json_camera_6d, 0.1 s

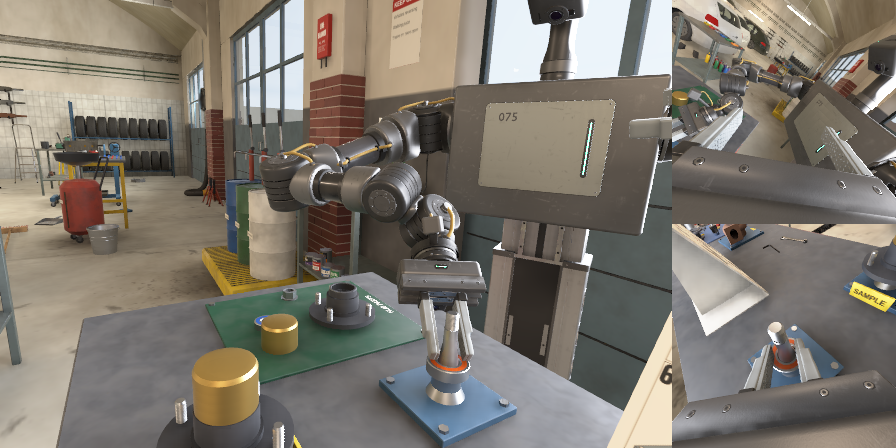R 141 154 480, -4 74 -67, -100 -3 2, 30. L 391 -135 465, -60 -12 79, 74 -47 49, 110. Base. Camera 314, 3 -98 -21
{"right": {"position": [0.141, 0.154, 0.480], "rotation": [0.008, -0.669, -0.743, -0.999, -0.032, 0.018], "gripper": 0.030}, "left": {"position": [0.391, -0.135, 0.465], "rotation": [-0.311, -0.877, -0.366, 0.738, -0.465, 0.489], "gripper": 0.110}, "base": [0.000, 0.000, 0.000]}

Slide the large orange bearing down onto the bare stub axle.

{"right": {"position": [0.138, 0.180, 0.486], "rotation": [0.012, -0.625, -0.780, -0.999, -0.031, 0.010], "gripper": 0.030}, "left": {"position": [0.387, -0.133, 0.460], "rotation": [-0.314, -0.875, -0.369, 0.737, -0.470, 0.486], "gripper": 0.110}, "base": [0.000, 0.000, 0.000]}
